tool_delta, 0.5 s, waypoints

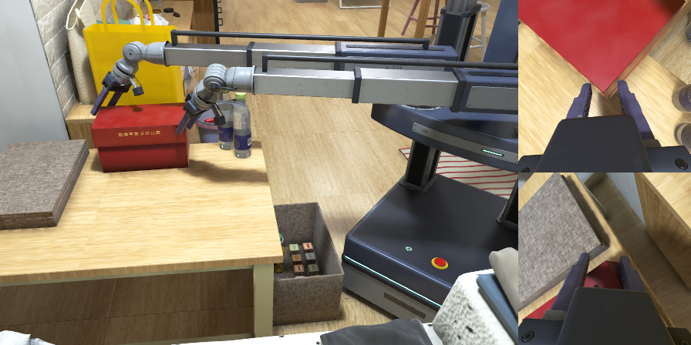R -524 625 1285, -59 80 -8, 47 42 78, 40. L -231 624 1169, -48 80 35, 60 2 80, 35. Camera 770, 0 56 83, 100 0 0

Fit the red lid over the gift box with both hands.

R472525547499499500498 L466501548500499500498
